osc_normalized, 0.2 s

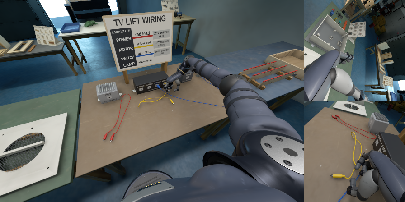R 550 -347 58, -36 11 -92, 29 96 0, 13, tips 17 27 106, 18 67 107, 6 43 74, -10 40 66, -21 39 60. L 452 470 479, 99 10 -11, 13 -91 40, 96, tips 15 12 123, 21 -106 124, 4 -106 125, -13 -107 122, -28 -104 102. Base. Head -22 49. Camera 122 -29 564, 60 -24 -76, -37 -93 0

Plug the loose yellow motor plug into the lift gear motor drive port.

[-0.011, 0.000, -0.018, -0.002, -0.017, 0.157, 0.73, 0.000, 0.000, 0.000, 0.000, 0.000, 0.000, 0.000, 0.000, 0.000, 0.000, 0.000, 0.000, 0.000, 0.000, 0.000, 0.000, 0.000, 0.000, 0.000, 0.000, 0.000, -1.00, 0.000, 0.000, 0.000, 0.000, 0.000, 0.000, 0.000, 0.000, 0.000, 0.000, 0.000, 0.000, 0.000, 0.000, 0.000, 0.000, 0.000, 0.000, 0.000, 0.000]
